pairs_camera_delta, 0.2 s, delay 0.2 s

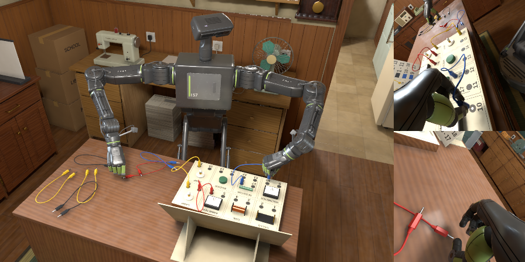R -342 193 1467, -1 81 58, 31 56 -77, 12, tips 17 27 106, 17 66 108, 7 43 74, -10 40 66, -21 39 60. L 317 188 1397, -1 80 60, 100 6 -6, 0, tips 15 -36 124, 16 -57 125, 7 -45 63, -10 -43 56, -22 -42 51. Base. Camera 1827, 1 -82 -58

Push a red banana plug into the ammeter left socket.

R: position x=+1 y=+0 z=+0 rotation rx=+0.0 ry=+0.1 rz=+0.0 index index_x=+0 index_y=+0 index_z=+0 middle middle_x=+0 middle_y=+0 middle_z=+0 ring ring_x=+0 ring_y=+0 ring_z=-1 little little_x=+0 little_y=+0 little_z=+0 | L: position x=+0 y=+7 z=+6 rotation rx=-0.4 ry=-0.6 rz=+0.9 thumb thumb_x=+3 thumb_y=-21 thumb_z=-8 index index_x=+4 index_y=+22 index_z=-10 middle middle_x=+0 middle_y=+0 middle_z=+0 ring ring_x=+0 ring_y=+0 ring_z=+0 little little_x=+0 little_y=+0 little_z=+0 | base forward=+0 left=+0 turn_left=+0.0
